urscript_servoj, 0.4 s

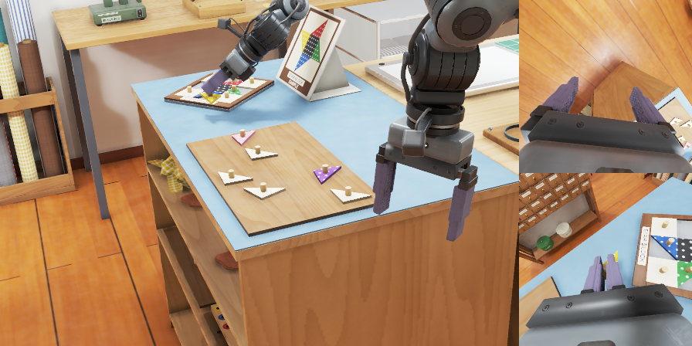R joints 28 64 -93 94 30 -49 -83, 431 -465 84, 68 -36 -64, -49 -87 -3, 11. L joints 16 73 -35 102 -67 -21 -42, 387 455 179, 13 -2 -99, 55 -83 9, 94. Torso joints 666. Base. Camera 815 1188 653, -26 -86 -43, -95 32 -7
servoj([0.4916, 1.1183, -1.6266, 1.6398, 0.5248, -0.8549, -1.4534]) # right
rq_move(226) # right
servoj([0.2706, 1.2665, -0.6187, 1.7757, -1.1636, -0.3646, -0.7348]) # left
rq_move(0) # left
set_torso([0.666])
set_base([0.000, 0.000, 0.0000])

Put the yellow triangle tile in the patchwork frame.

servoj([0.4387, 1.2204, -1.5964, 1.5433, 0.4832, -0.7176, -1.2994]) # right
rq_move(254) # right
servoj([0.2712, 1.2666, -0.6186, 1.7765, -1.1648, -0.3651, -0.7338]) # left
set_base([0.000, 0.000, 0.0004])
